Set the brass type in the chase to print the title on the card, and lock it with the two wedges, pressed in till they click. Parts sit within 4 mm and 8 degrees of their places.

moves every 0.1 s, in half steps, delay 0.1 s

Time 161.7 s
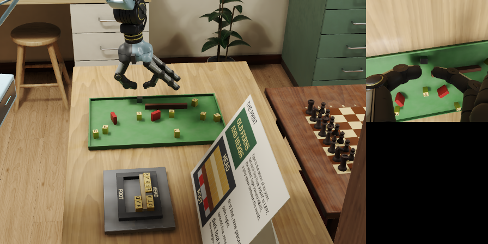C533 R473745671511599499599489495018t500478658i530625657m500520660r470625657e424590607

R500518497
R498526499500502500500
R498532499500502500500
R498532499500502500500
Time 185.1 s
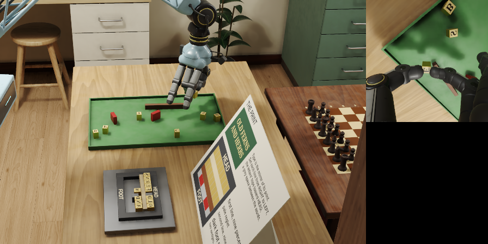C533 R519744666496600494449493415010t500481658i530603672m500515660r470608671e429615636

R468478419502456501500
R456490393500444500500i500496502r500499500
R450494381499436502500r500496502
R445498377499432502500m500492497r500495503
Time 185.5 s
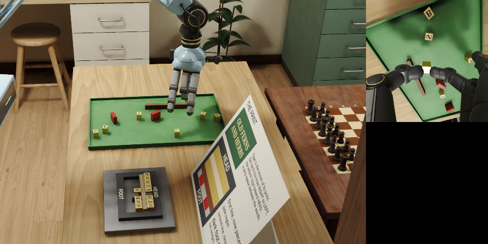C533 R512740648499600494481493402010t500481658i530595676m500515660r470607671e425602626

R445498375499432502500r500494503
R444498376499432502500
R445498377499432502500
R447498379499432502500m500492496r500496502
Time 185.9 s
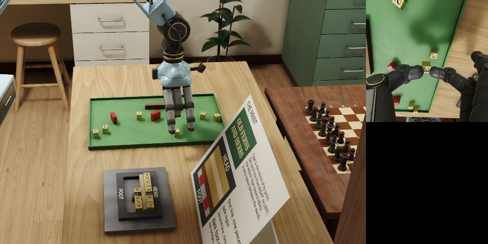C533 R501740621502600494531493405010t500481658i530595676m500515661r470600674e422588608

R447498381499434502500
R454498389499440502500
R459500396499444502500r500497501
R462500401499448502500e489476416
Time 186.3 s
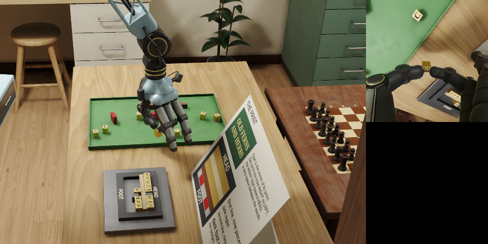C533 R490740596505600495571493430010t500481658i530595676m500515661r470597676e418579589

R467500408500452500500e489480419
R470498413502454501500e487484427
R472500415500454503500e486490439
R475502414499456502500e487492450
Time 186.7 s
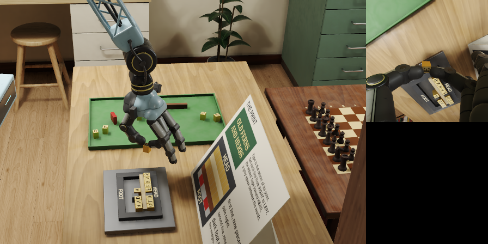C533 R484740577507600498592493461010t500481658i530595676m500515661r470595676e415575572

R476504413499456502500e489494460
R477508414499456502500e495496462
R480514414500456500500e502502463
R484518419500460500500e508506462
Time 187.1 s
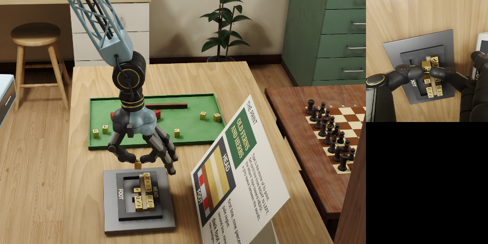C533 R479741559507600499600493493010t500481658i530595676m500515661r470595676e413573562

R490516443499472502500e509506471
R494510469499484502500e505504481
Re502500494
R500500497498498499500
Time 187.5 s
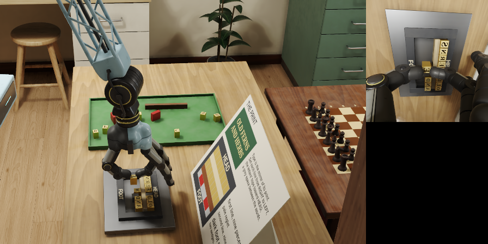C533 R477744548506600501599494511010t500481658i530595676m500515661r470595676e414575555

hold
hold
R504506501
R507514501500498500500
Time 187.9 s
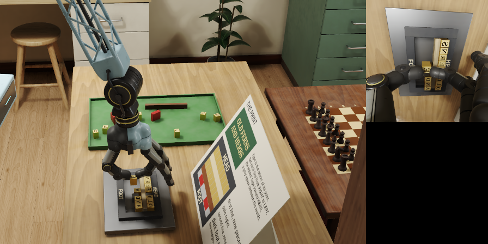C533 R477744548507600500599493512010t500481658i530595676m500515661r470595676e414575555

R508522499
R504526498
R503524500
R504518498
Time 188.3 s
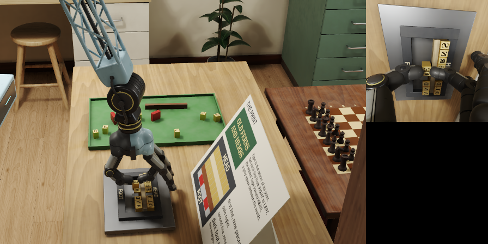C533 R478749548507600500599493513010t500481658i530595676m500515661r470595676e419577555

R504512498
R503508497
R501504498
hold
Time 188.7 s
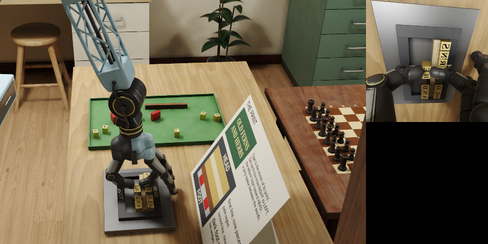C533 R479752547507600500599493512010t500481658i530595676m500515661r470595676e422579554

hold
Rt500502499m500496498
Rt500499500m500499500
Rm500501500
Rt500499500
Rt500498500m500502500
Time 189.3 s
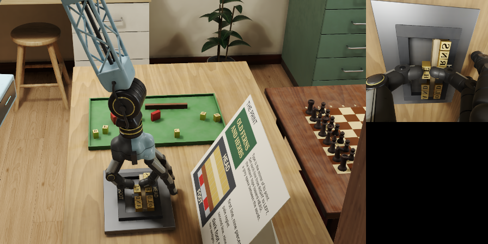C533 R479752547507600500599493512010t500481658i530595676m500515661r470595676e422579554

Rm500503500
Rt500497500m500505500
Rm500505500
Rm500505501
hold
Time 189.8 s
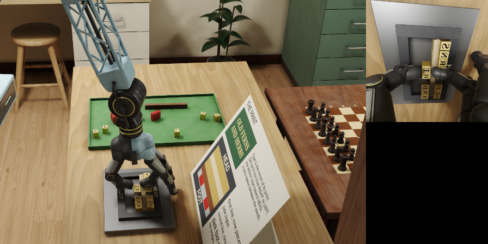C533 R479752547507600500599493512017t500478658i530595676m500518660r470595676e422579554

R500494500m500503501
R500484500
R498468506500502500500i500507497r500507497
R494450513500508500500i500516492m500499500r500517491
